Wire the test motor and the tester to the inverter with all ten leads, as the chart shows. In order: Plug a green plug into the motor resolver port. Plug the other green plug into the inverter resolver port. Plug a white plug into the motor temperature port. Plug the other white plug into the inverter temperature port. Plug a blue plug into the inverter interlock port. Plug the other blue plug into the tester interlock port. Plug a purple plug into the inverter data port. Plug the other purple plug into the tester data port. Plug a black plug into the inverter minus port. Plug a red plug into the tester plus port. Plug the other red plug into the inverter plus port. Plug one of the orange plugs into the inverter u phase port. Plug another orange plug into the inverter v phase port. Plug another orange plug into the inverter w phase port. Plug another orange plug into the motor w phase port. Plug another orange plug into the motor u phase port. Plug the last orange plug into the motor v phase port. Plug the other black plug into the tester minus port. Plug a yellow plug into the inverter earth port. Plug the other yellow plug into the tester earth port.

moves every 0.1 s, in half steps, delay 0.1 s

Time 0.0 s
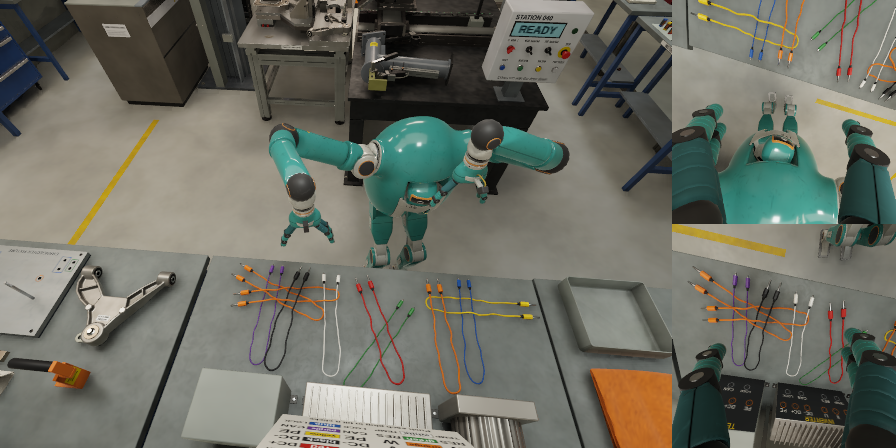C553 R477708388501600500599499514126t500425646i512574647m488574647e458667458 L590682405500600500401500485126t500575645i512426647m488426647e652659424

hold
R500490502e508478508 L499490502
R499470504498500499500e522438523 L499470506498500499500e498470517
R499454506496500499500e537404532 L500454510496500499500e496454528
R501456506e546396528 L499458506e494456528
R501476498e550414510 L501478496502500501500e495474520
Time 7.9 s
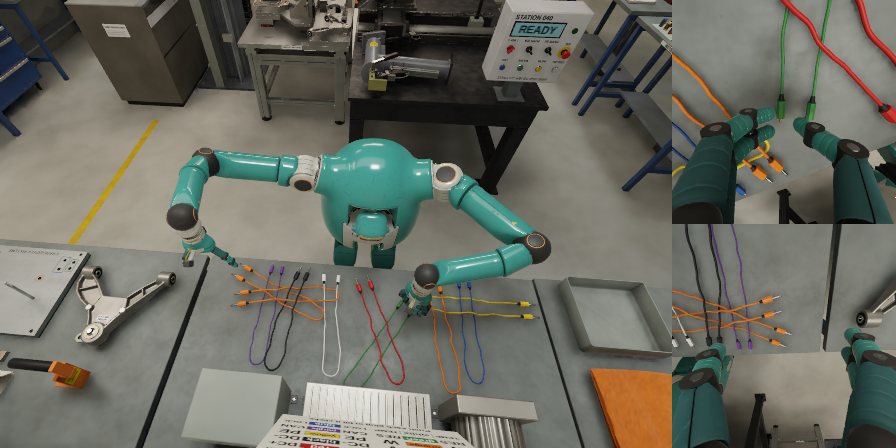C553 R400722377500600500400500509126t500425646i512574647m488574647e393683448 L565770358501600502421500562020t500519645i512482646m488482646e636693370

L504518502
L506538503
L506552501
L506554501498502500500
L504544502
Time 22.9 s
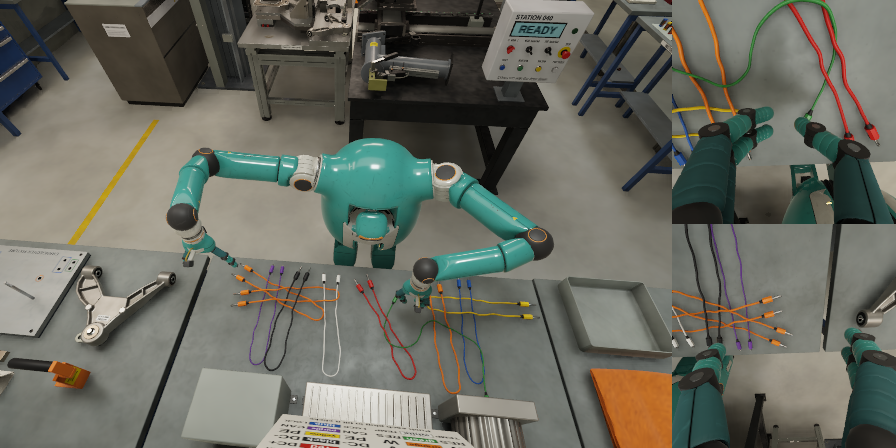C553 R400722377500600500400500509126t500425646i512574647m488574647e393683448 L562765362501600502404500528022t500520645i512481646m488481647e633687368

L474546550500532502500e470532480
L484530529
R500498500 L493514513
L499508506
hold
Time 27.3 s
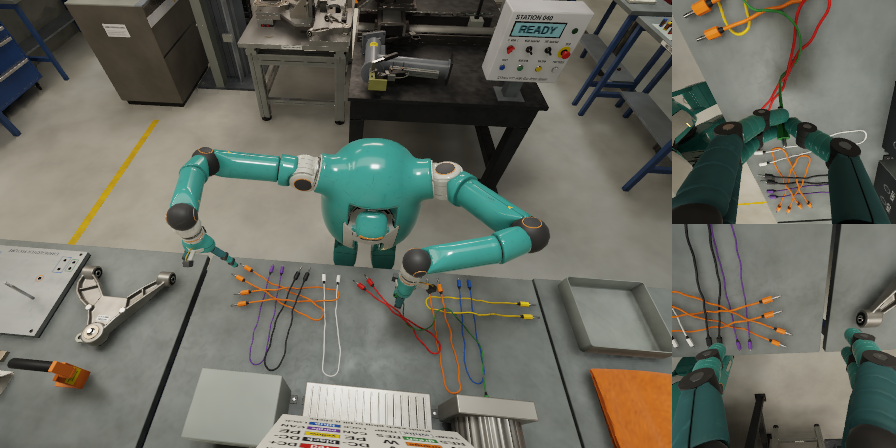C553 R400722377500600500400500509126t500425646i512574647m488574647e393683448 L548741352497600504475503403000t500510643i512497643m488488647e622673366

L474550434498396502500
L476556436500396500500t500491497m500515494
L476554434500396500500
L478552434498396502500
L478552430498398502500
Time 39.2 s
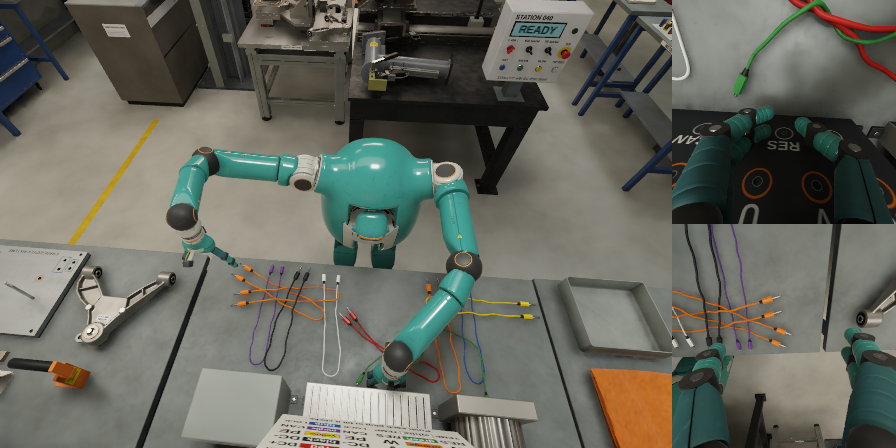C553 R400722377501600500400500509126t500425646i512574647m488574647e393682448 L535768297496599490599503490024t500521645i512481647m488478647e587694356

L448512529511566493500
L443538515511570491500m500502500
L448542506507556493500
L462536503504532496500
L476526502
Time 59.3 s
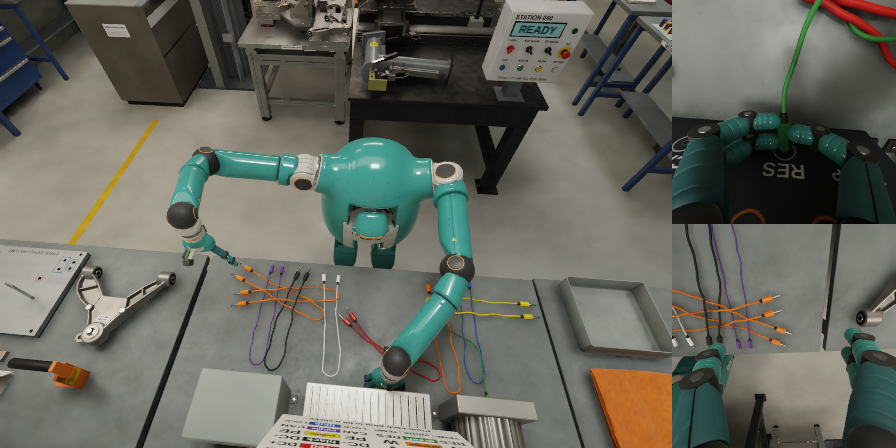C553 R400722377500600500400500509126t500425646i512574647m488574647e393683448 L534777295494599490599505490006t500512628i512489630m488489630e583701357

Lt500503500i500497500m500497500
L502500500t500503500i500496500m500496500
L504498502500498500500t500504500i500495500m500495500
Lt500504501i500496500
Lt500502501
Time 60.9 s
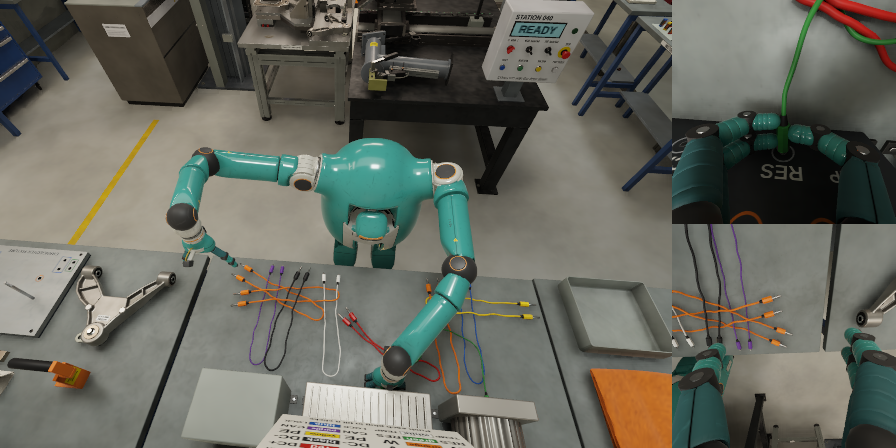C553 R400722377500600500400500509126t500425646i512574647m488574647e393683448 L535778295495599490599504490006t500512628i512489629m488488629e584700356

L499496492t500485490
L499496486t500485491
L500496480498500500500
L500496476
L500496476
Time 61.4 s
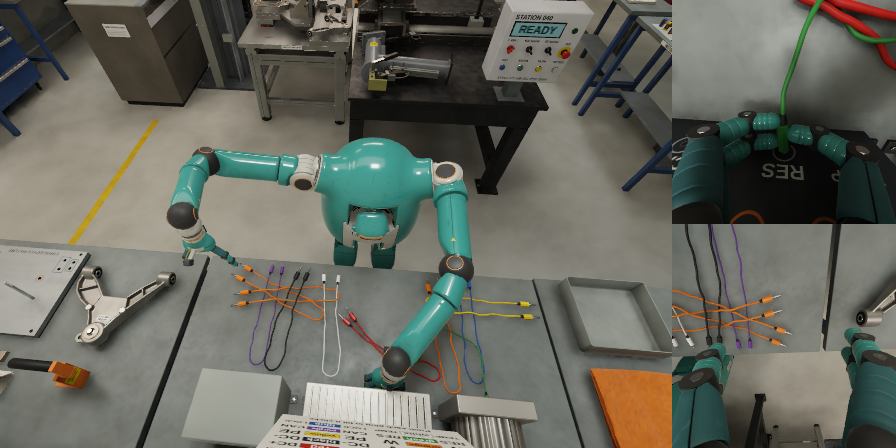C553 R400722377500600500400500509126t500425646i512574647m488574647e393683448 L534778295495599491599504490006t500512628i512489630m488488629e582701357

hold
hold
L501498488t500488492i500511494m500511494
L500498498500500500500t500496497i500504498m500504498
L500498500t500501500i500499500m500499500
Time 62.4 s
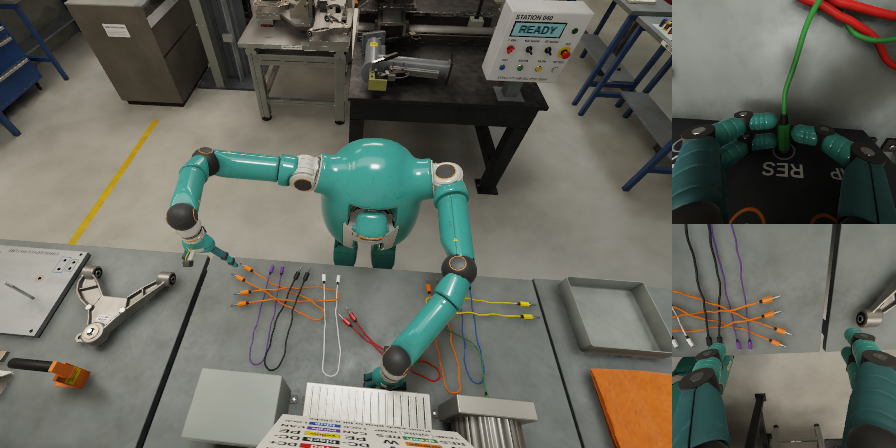C553 R400722377500600500400500509126t500425646i512574647m488574647e393683448 L535777295495599489599504490015t500516628i512485630m488485630e584700356

Lt500501501
Lt500501501m500499500
Lt500495501i500504500m500503500
L500502500m500504501
Li500504501m500504501
L500502500t500497500i500504500m500505500
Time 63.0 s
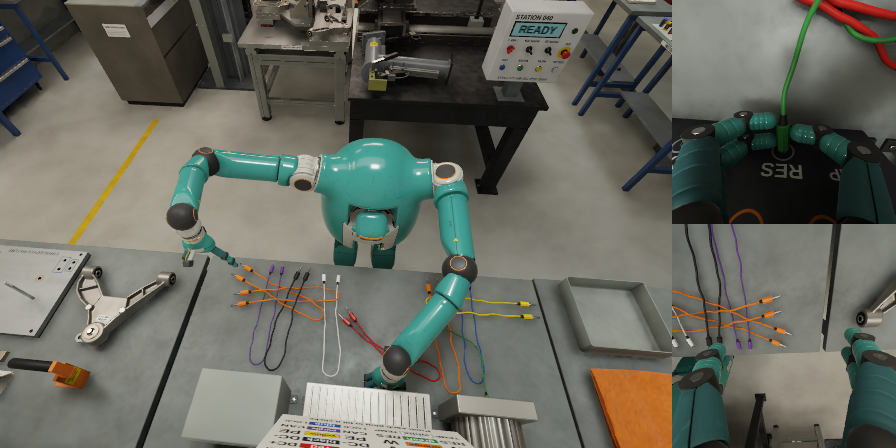C553 R400722377500600500400500509126t500425646i512574647m488574647e393683448 L535777295495599490599504490011t500514629i512486630m488486631e584700356

Lt500498499i500502499m500503499
Lt500491494i500507495m500508495
Lt500485489i500512492m500513492
L500500498t500484488i500513492m500514491
L500496496t500484489i500513493m500515491
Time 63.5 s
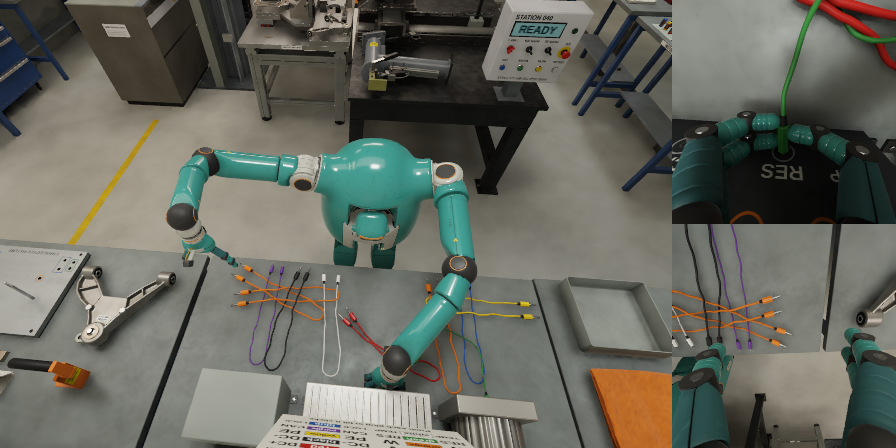C553 R400722377500600500400500509126t500425646i512574647m488574647e393683448 L535778295495599490599504490007t500512628i512488629m488488630e584700356

L499496492m500515492
L501496486i500514493
L500496480
L500496476
hold
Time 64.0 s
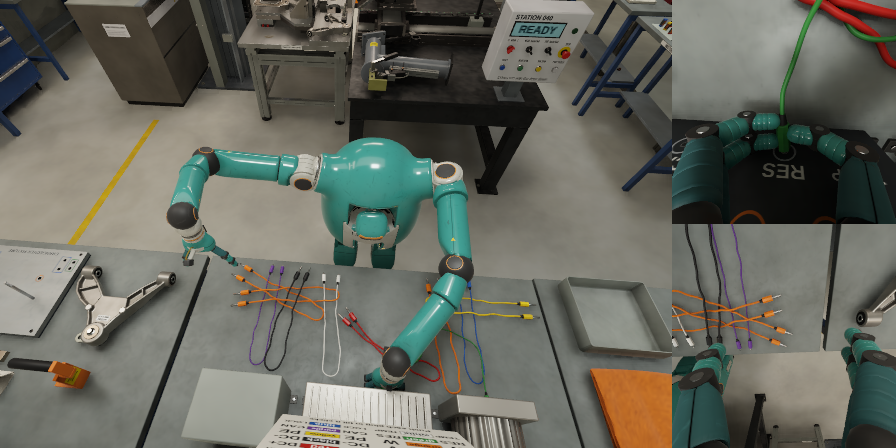C553 R400722377500600500400500509126t500425646i512574647m488574647e393683448 L534778295495599491599504489006t500511628i512488629m488488630e582701357

L502496478
hold
hold
L501498488t500488492i500511494m500511494
L500498498500500500500t500496497i500504498m500504498
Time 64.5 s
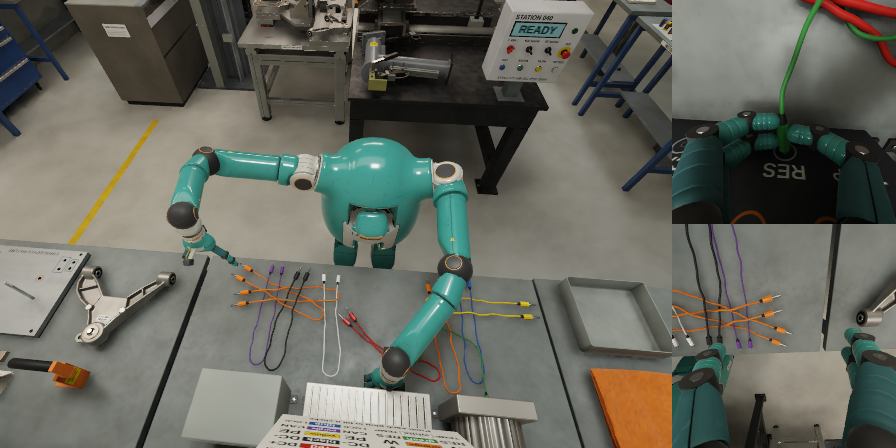C553 R400722377500600500400500509126t500425646i512574647m488574647e393683448 L534778295495599490599504489006t500511628i512488630m488489630e581702357

L500500498t500501500i500499500m500499500
L500500498t500502500i500498500m500498500
L502498500500498500500t500503500i500497500m500497500
L504498500t500503500i500496500m500497500
hold
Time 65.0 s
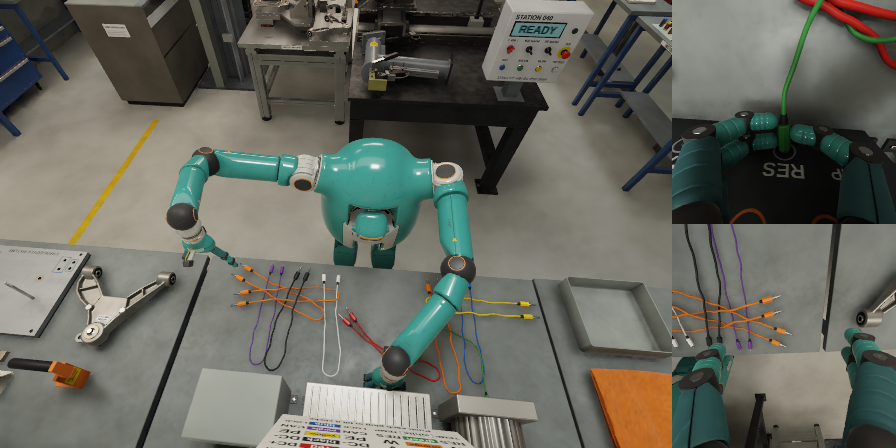C553 R400722377500600500400500509126t500425646i512574647m488574647e393683448 L534777295495599490599504490012t500515628i512486630m488486630e583701356

Lt500502500m500498500
L500498500498500500500t500502501m500498500
hold
Li500499501
Lt500496501i500503501m500504501
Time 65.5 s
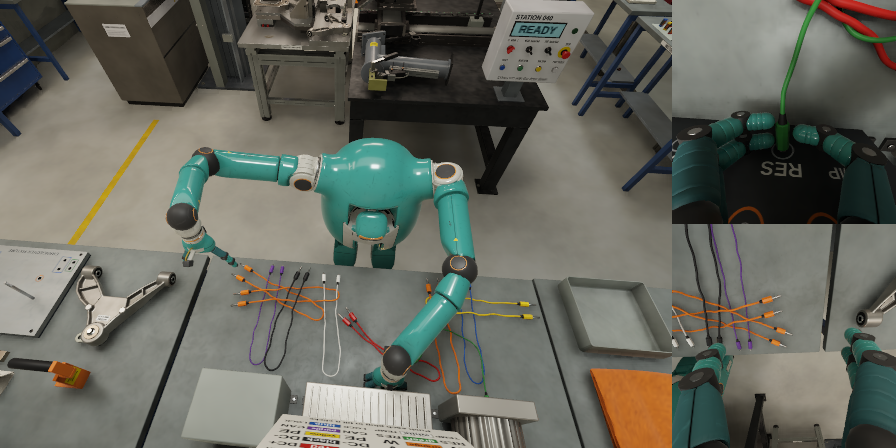C553 R400722377500600500400500509126t500425646i512574647m488574647e393683448 L535777295495599489599504490018t500518629i512483630m488483630e584700356

L500502500t500495501i500504501
L500504500i500505500m500505500
Lt500496500i500505500m500503500
Lt500498498i500503498m500503498
L500502500t500491493i500508495m500509495
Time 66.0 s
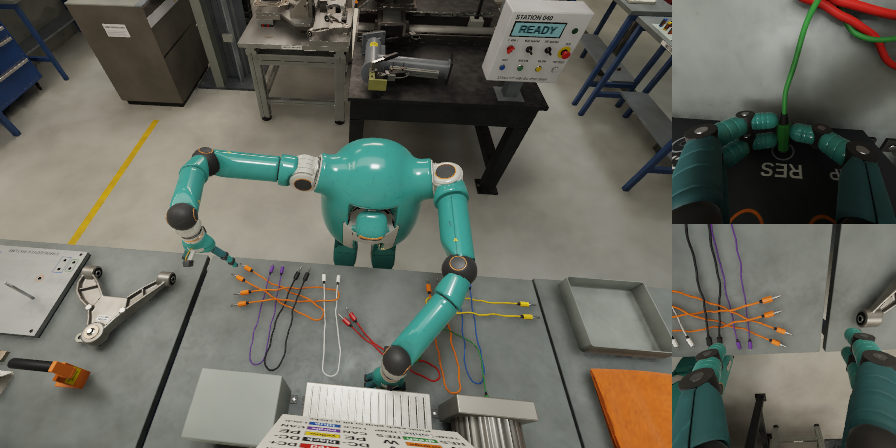C553 R400722377501600500400500509126t500425646i512574647m488574647e393683448 L535777295495599489599504490010t500514630i512487631m488486631e584700356

Lt500485489i500513492m500514492
L500498500t500484488i500514491m500515491
L500496498t500484489i500514492m500515492
L499496492m500515492
L501496486
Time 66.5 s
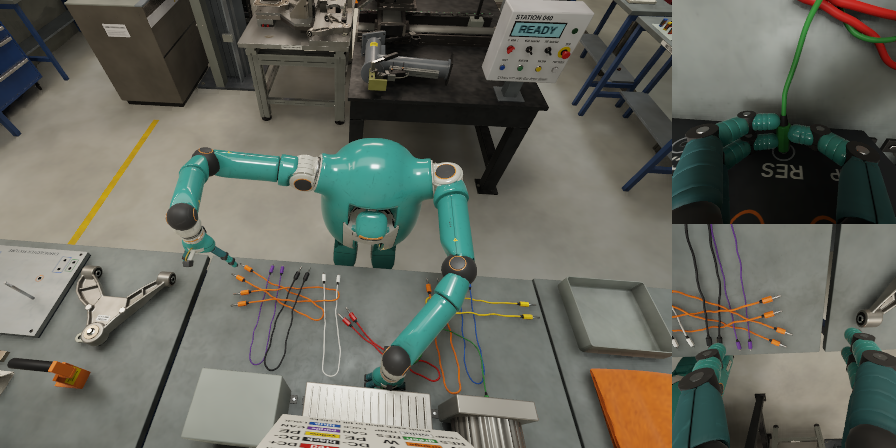C553 R400722377500600500400500509126t500425646i512574647m488574647e393683448 L535778295495599490599504490006t500512628i512488629m488488630e584700356

L500498482
L500498478
hold
hold
hold
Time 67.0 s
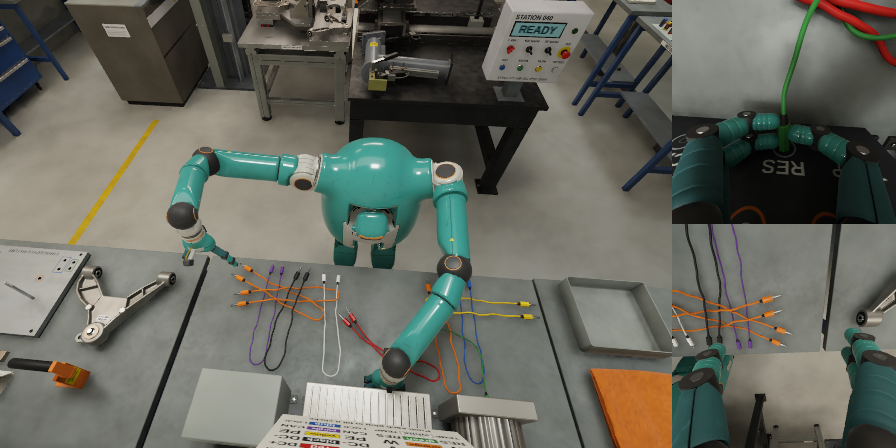C553 R400722377500600500400500509126t500425646i512574647m488574647e393683448 L534777294495599490599504490006t500512628i512488629m488489630e581702357

L503496484
L504494482
hold
hold
hold
L501498490t500491495i500508497m500508496
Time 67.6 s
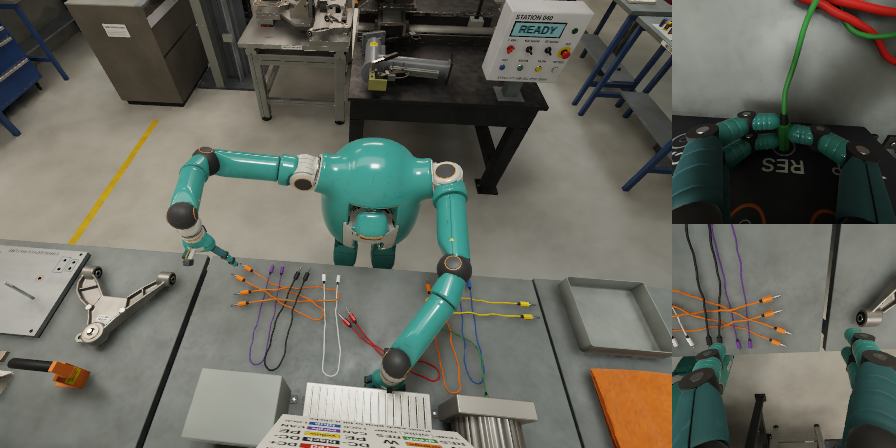C553 R400722377500600500400500509126t500425646i512574647m488574647e393683448 L534777294495599490599504490006t500512628i512488629m488489630e581702357

L500500498500500500500t500501500i500501500m500501500
L500500500t500502500i500499500m500499500
L500498500t500502500i500497500m500497500
L501486508t500503500i500496500m500496500
L502470520t500504500i500495500m500495500
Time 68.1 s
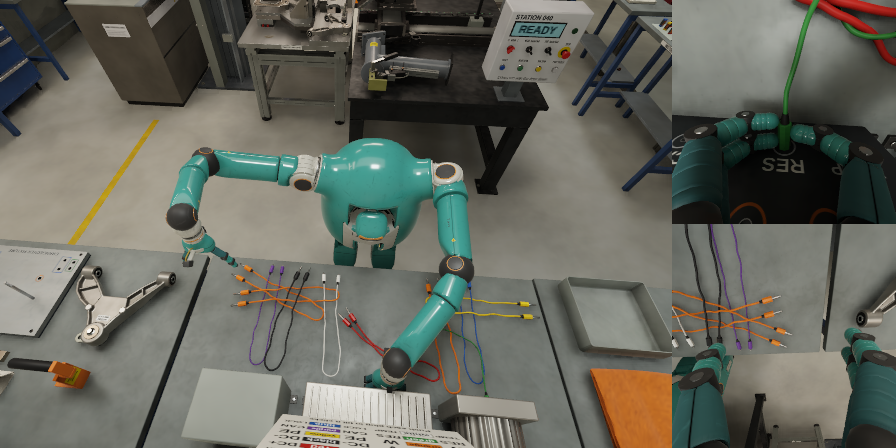C553 R400722377501600500400500509126t500425646i512574647m488574647e393683448 L534777294495599490599504489011t500515629i512486630m488487630e582701356

L500450544
L494438569500504500500
L482444592502526500500
L473462609504552498500t500501501m500499500
L469482605506578497500
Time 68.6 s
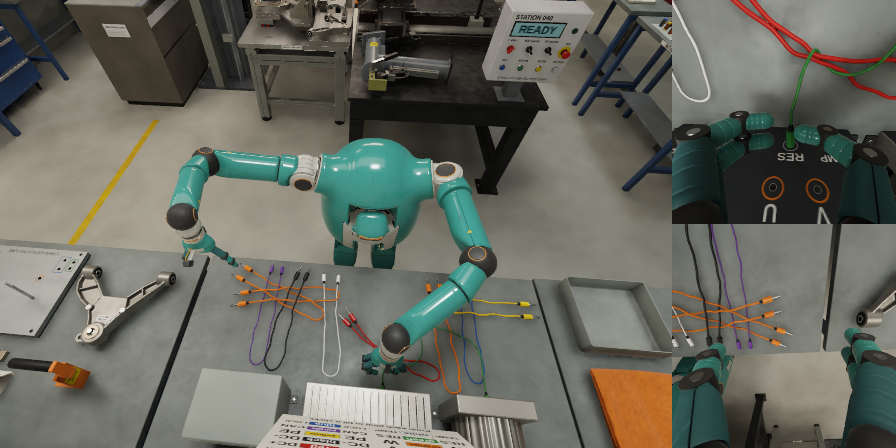C553 R400722377501600500400501509126t500425646i512574647m488574647e393683448 L533764308494599490598504482020t500519629i512482630m488482630e594688356

L468494593506596497500e506488501
L467502589506604496500
L465504587504606496500
L465504585502606496500
L467504585502604496500
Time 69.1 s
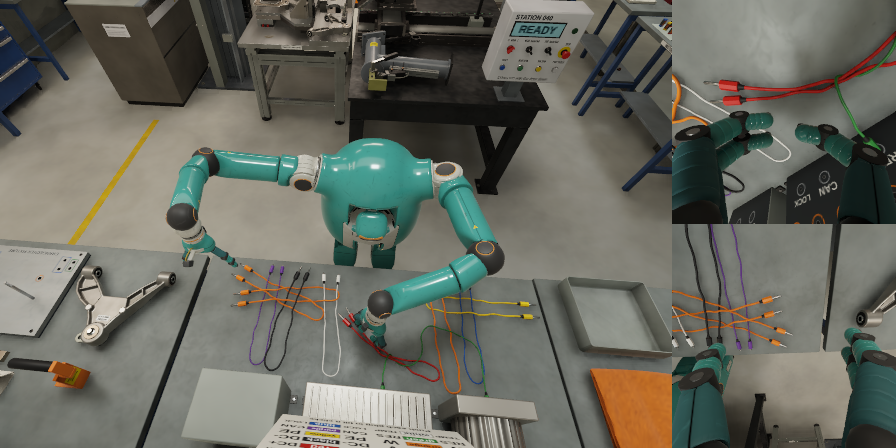C553 R400722377500600500400500509126t500425646i512574647m488574647e393683448 L524762334494600499550502413021t500520630i512482630m488482630e596685357

L467504587500604496500
L467506587500604496500
L467504587498606496500
L467504587498606496500e450494504
L469510587496604496500
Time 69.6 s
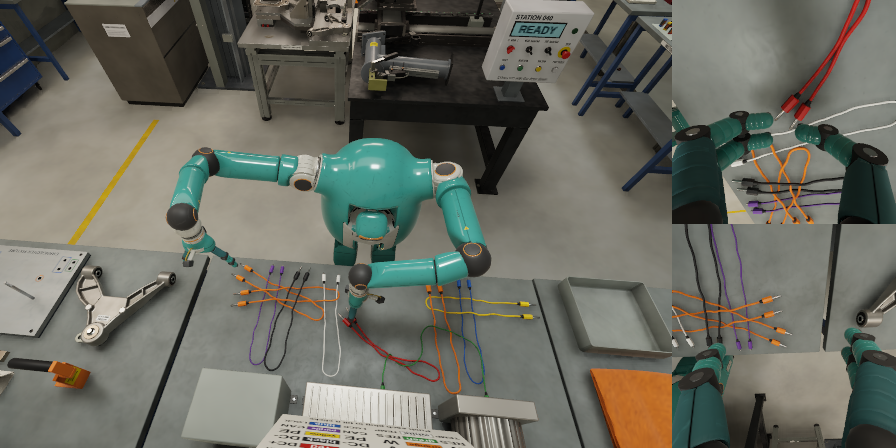C553 R400722377500600500400500509126t500425646i512574647m488574647e393683448 L515764358499600502455501411021t500520630i512482630m488482630e587686357

L469516587496604498500
L471522585496604500500
L473528583496600500500
L477542580498580500500
L480552576498556500500
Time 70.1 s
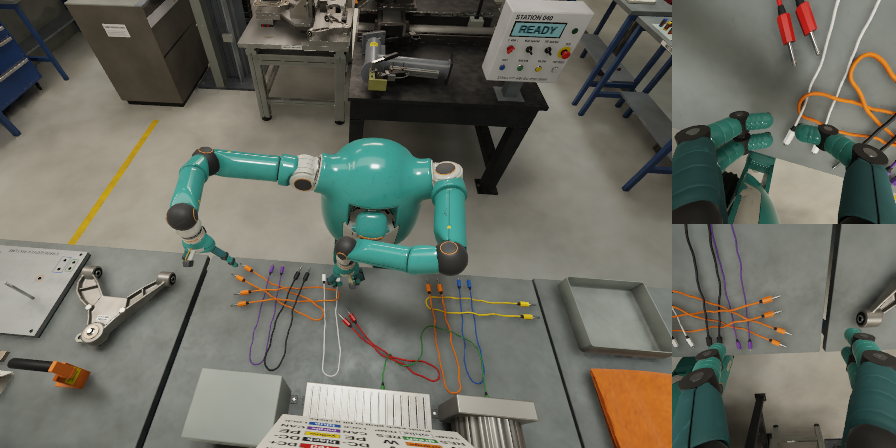C553 R400722377500600500400500509126t500425646i512574647m488574647e393682448 L506769381501600497401500488021t500520630i512482630m488482630e572688359

L487546557500530502500
L491530533500508502500
L497516514
L499506506
hold
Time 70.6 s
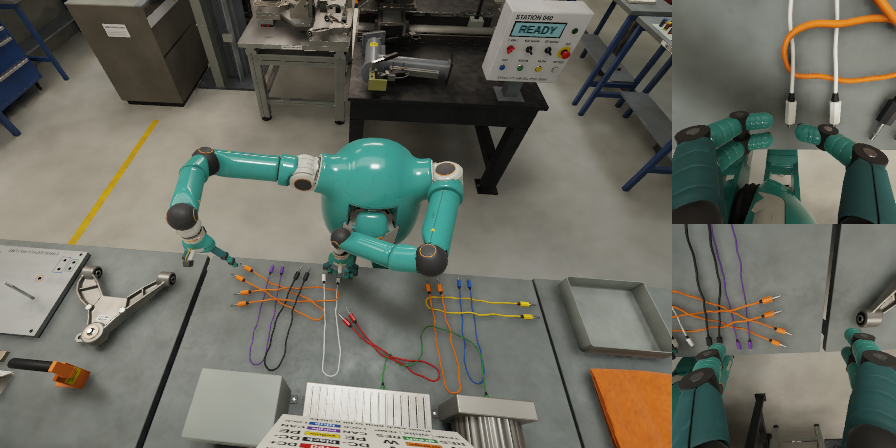C553 R400722377500600500400500509126t500425646i512574647m488574647e393682448 L503779394499600496401500514021t500520630i512482630m488482630e563694361

hold
hold
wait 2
L496510494
L489522489498498500500
L489532489
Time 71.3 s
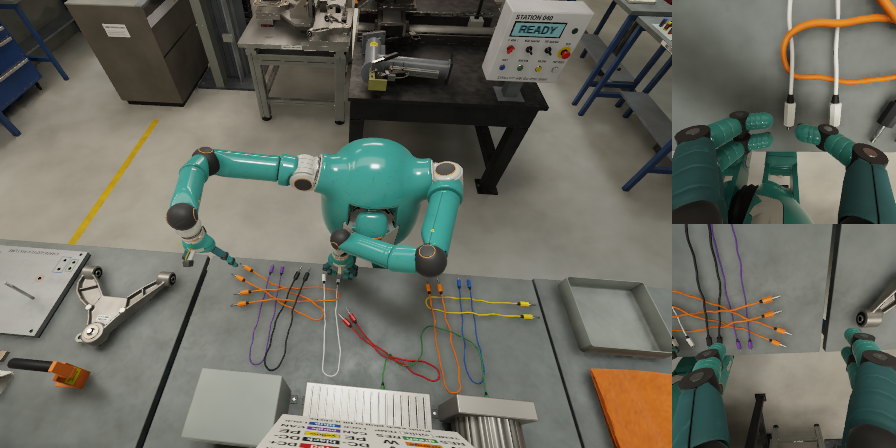C553 R400722377500600500400500509126t500425646i512574647m488574647e393682448 L502780393499600496401500513021t500520630i512482630m488482630e563695361

L493534493498500500500e486514505
L498528496498500500500
L500520498
L500512500
hold
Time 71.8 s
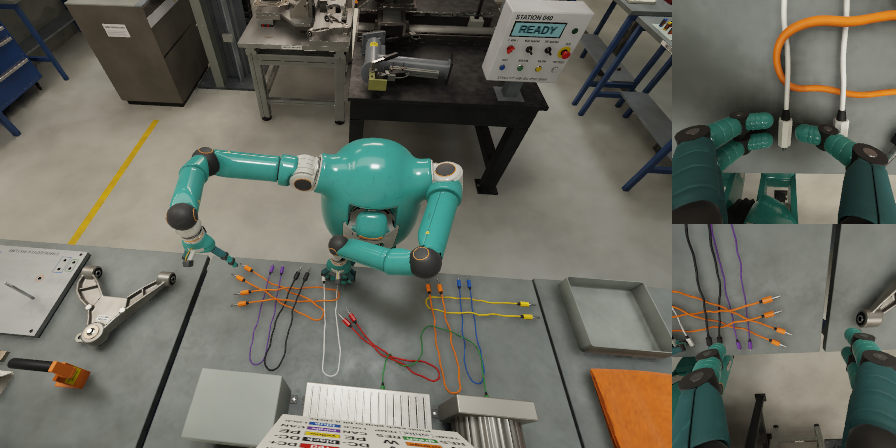C553 R400722377500600500400500509126t500425646i512574647m488574647e393683448 L501787392499600494401500513021t500520630i512482630m488482630e560699362

hold
Lt500495500i500504501m500504501
hold
Lt500495500i500505500m500505500
Lt500497500i500505500m500505500
Lt500497500i500505500m500505500
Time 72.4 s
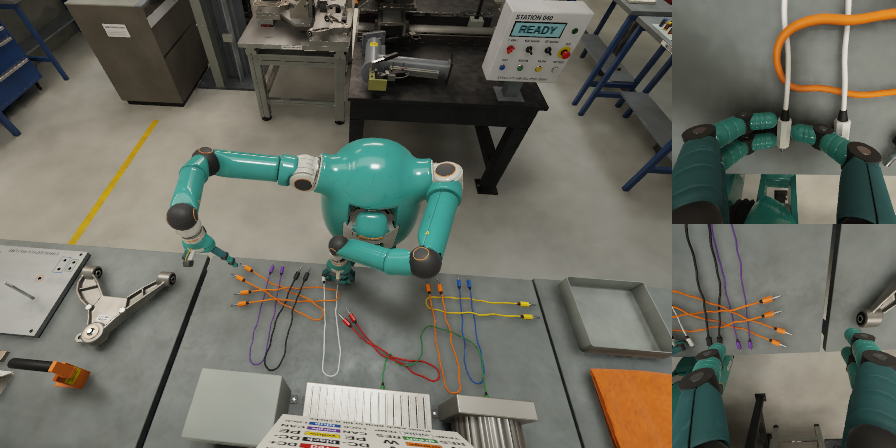C553 R400722377500600500400500509126t500425646i512574647m488574647e393683448 L501788392499600494401500513012t500515630i512486631m488486630e560699362

Lt500502500i500501500m500500501
Lt500498498i500502498m500502499
Lt500494495i500504496m500504497
Lt500491494i500506496m500506496
L500502500t500493496
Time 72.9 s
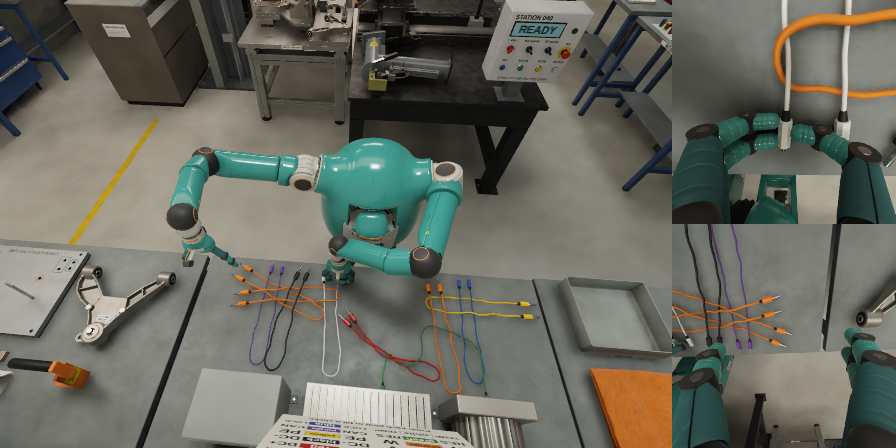C553 R400722377500600500400500509126t500425646i512574647m488574647e393683448 L501788392499600494401500513009t500514628i512488630m488488630e560699362

Lt500493497i500506498m500506498
Lm500506498
hold
Li500507497
L500500500
L500496500
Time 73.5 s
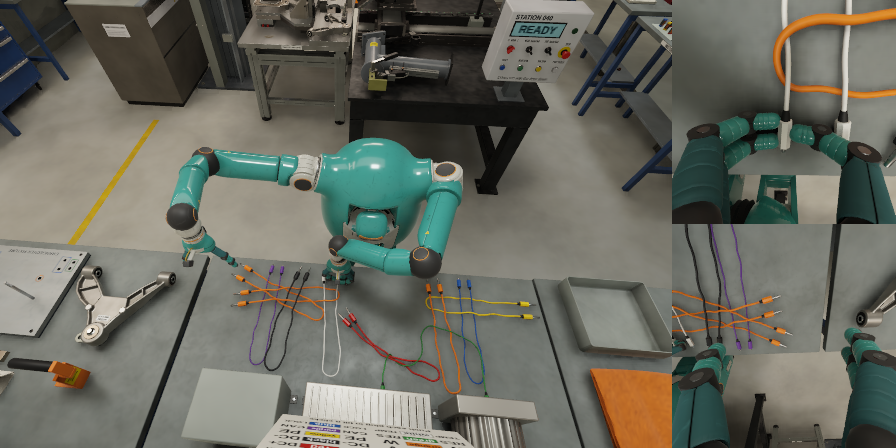C553 R400722377500600500400500509126t500425646i512574647m488574647e393683448 L501788392499600494401500513008t500513628i512489630m488488630e560699362

L500490500
L502478498
L504464498
L504450498
L506442497
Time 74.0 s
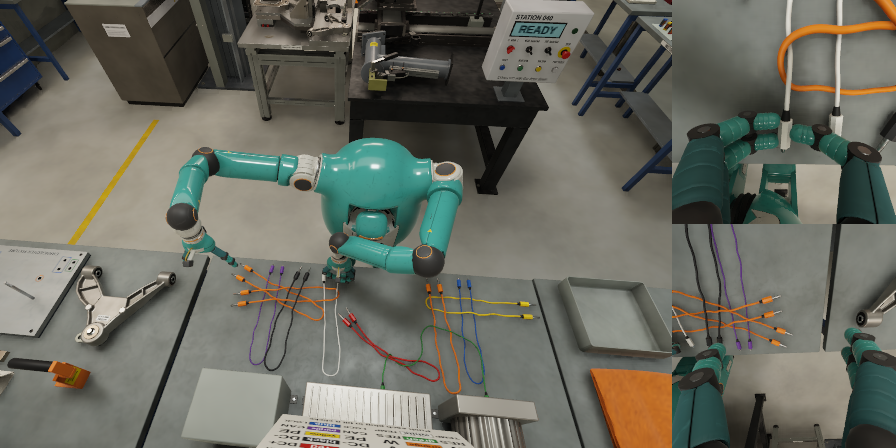C553 R400722377500600500400500509126t500425646i512574647m488574647e393683448 L501782392499600494401500513008t500514629i512489630m488488630e561696361

L508438495
L512434495500498498500
L516420495500492498500
L517406492500484500500
L521398492500468500500
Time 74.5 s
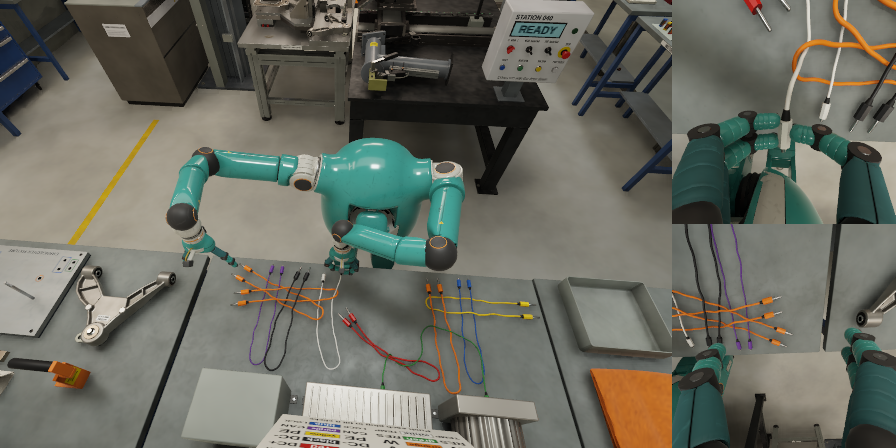C553 R400722377501600500400501509126t500425646i512574647m488574647e393683448 L504762390500600494400500509008t500514629i512489630m488488630e567684360

L523398490500454498500
L523400490500450498500e533430511
L523400490500448498500
L525398490500448500500
L527398490500448500500
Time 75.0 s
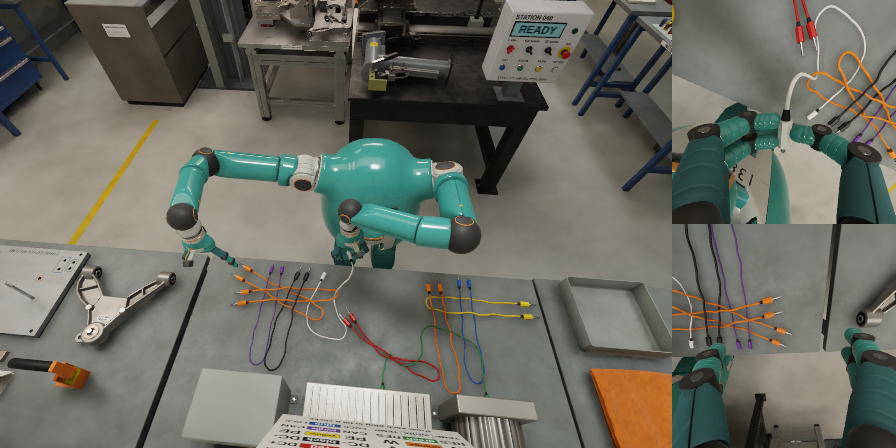C553 R400722377501600500400501509126t500425646i512574647m488574647e393683448 L511734388502600494406500466008t500514629i512489631m488488630e576666362

L529400487502448498500
L529400487502448498500
L529402487500448498500
L529400487500448498500i500507496m500507496
L529400489500448498500
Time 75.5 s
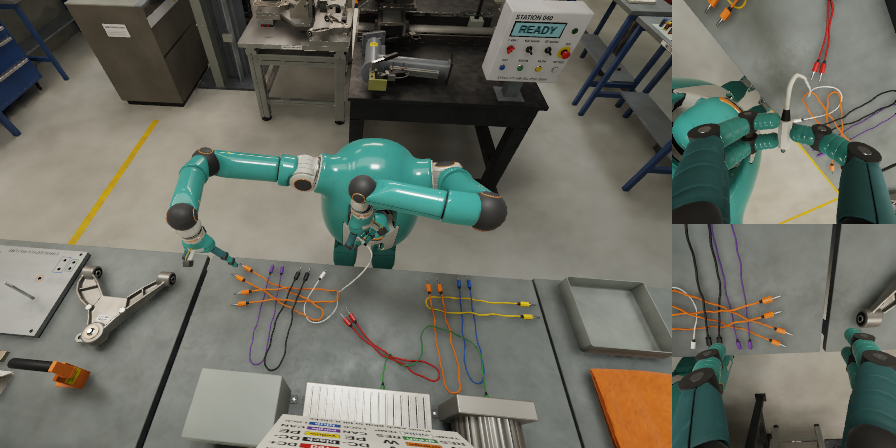C553 R400722377501600500400501509126t500425646i512574647m488574647e393683448 L519707385505600496433500425008t500514629i512489631m488488630e588651369

L529400487500448500500
L529400487500448500500e528448542
L529400487500450498500
L527404490498456498500
L525414490500466498500
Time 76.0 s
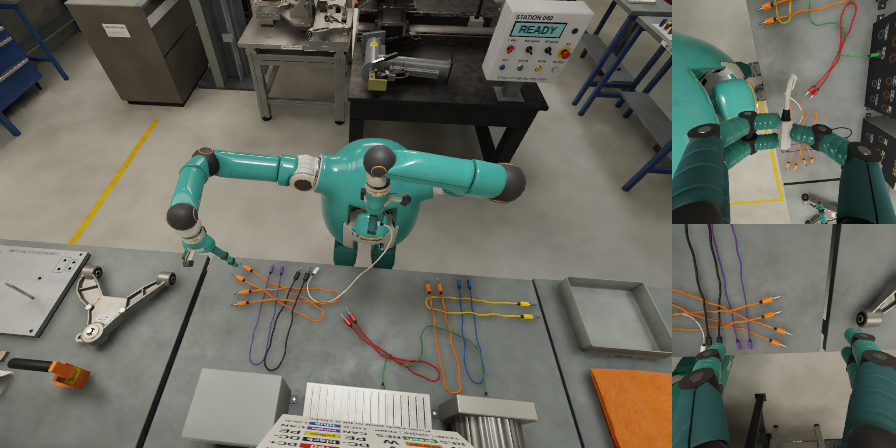C553 R400722377500600500400500509126t500425646i512574647m488574647e393683448 L527679382505600499476500403008t500514629i512489630m488489629e596638379

L519436492500480498500
L511458493500492500500
L504480496
L502494500
L500500500500500498500
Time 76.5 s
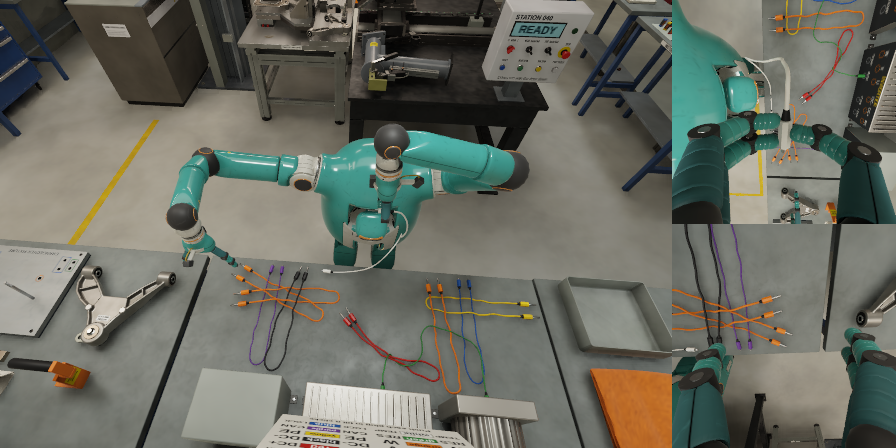C553 R400722377500600500400500509126t500425646i512574647m488574647e393683448 L531666380505600500489501401008t500514629i512489630m488489629e597633384

hold
hold
hold
hold
hold
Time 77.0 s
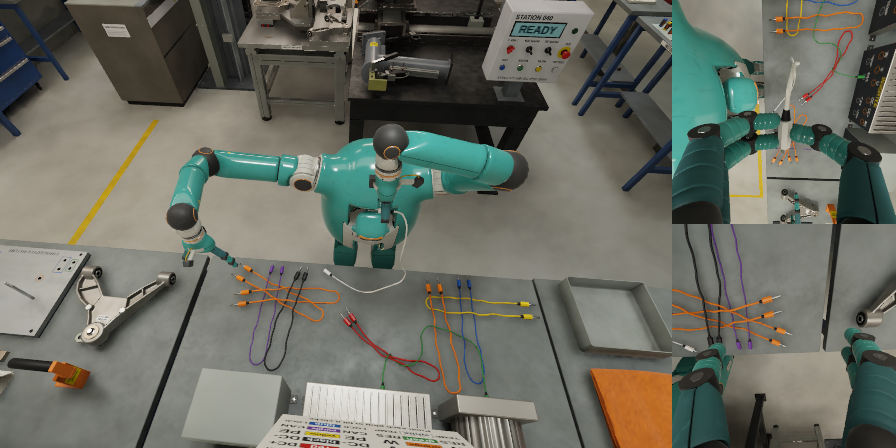C553 R400722377500600500400500509126t500425646i512574647m488574647e393683448 L531666380506600500489501401008t500514629i512489630m488489629e597633384

L502502500
L511508489
L526516476500496500500
L548528454500488502500e554512499
L567540436500478502500e569512506
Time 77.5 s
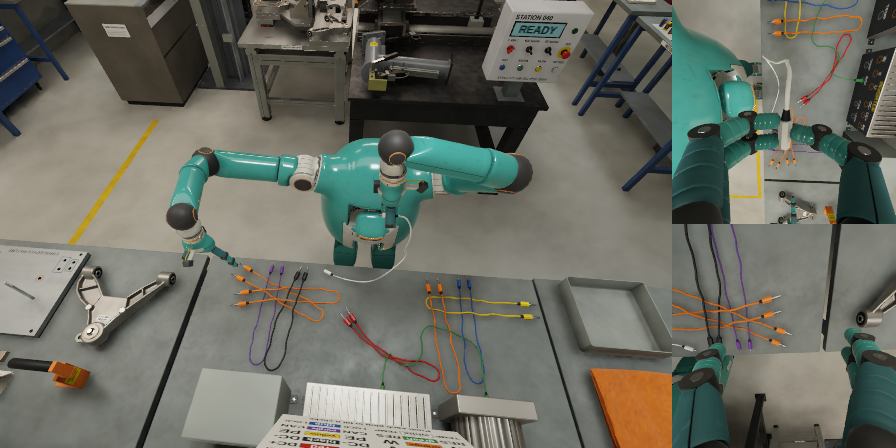C553 R400722377501600500400501509126t500425646i512574647m488574647e393683448 L535669377506600500491501400008t500514629i512489630m488489629e600634383

L582548425498466502500
L589554418498456504500
L591558416498452504500
L587564416498452502500
L584572423498452502500
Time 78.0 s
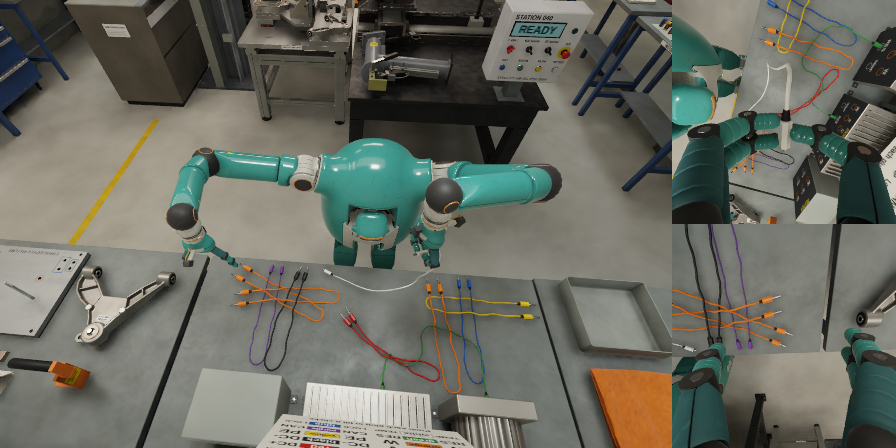C553 R400722377501600500400501509126t500425646i512574647m488574647e393683448 L558683355502600501527500404008t500514629i512489630m488489629e621642383

L578582427498452504500
L573594434496452502500e551540506
L567602440496452502500e542544500
L558608449496452502500
L552618455496452502500
